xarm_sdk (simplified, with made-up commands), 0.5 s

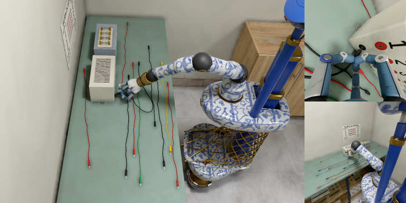R 717 46 42, 72 1 -69, 34 -87 35, 1, tips 0 -10 133, 5 2 131, -8 6 133. Base. Camera 564 1251 1397, -2 -65 -76, -100 -5 7
arm.set_servo_cartesian([717.2, 46.1, 42.0, 153.0, -39.3, 39.5])
arm.set_gripper_position(8)
arm.move_thumb(0.0, -10.4, 133.0)
arm.move_index(5.1, 2.3, 130.5)
arm.move_middle(-7.6, 6.4, 133.3)
base.move(0.0, 0.0, 0.0)

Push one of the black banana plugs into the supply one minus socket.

arm.set_servo_cartesian([721.6, 46.2, 42.5, 141.9, -47.3, 52.1])
arm.set_gripper_position(16)
arm.move_thumb(0.0, 4.7, 121.4)
arm.move_index(-10.3, -5.8, 116.9)
arm.move_middle(10.8, -6.7, 114.8)
